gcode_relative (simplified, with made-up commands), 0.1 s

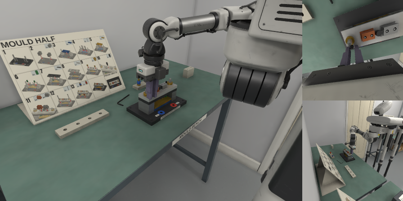R 545 -18 99, 1 1 -100, -2 -100 -1, 14. Base. Camera 138 403 418, 60 -62 -51, -70 -71 4

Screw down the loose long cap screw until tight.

G91 G1 X1.3 Y-1.8 Z0.1 A0.1 B0.1 C12.6 S13.7
